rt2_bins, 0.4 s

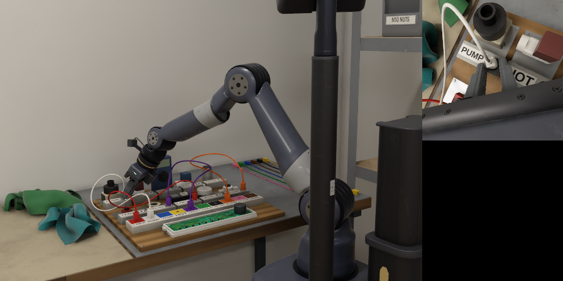R 639 261 54, 49 32 -81, 55 -83 0, 23. Base. Camera -724 911 547, 79 -57 -22, -59 -81 -3

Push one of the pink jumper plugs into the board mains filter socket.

0 124 125 134 128 128 128 202 128 128 128
